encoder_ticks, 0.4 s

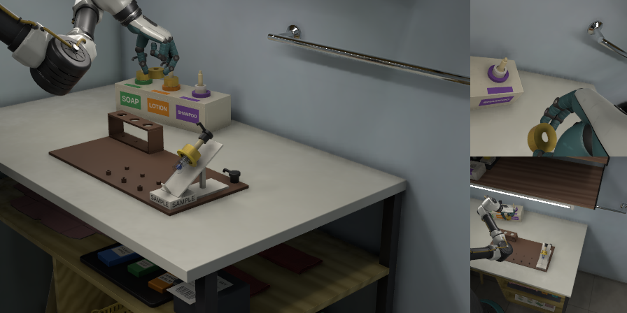R joints 10 47 103 12 -101 76, 412 -544 994, 0 0 -100, 25 -97 0, 32, tips 15 21 124, 24 68 125, 6 68 125, -10 42 56, -22 42 51. Torso joints 405. Base. Camera -1417 -988 1469, 93 13 -35, 14 -99 0
2160,2587,3216,2185,897,2908,32,15,21,124,24,68,125,6,68,125,-10,42,56,-22,42,51,405,0,0,2048

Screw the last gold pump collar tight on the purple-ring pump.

2164,2581,3220,2176,890,2904,17,16,33,122,23,61,124,6,63,124,-11,42,56,-21,41,51,405,-27,-35,2162
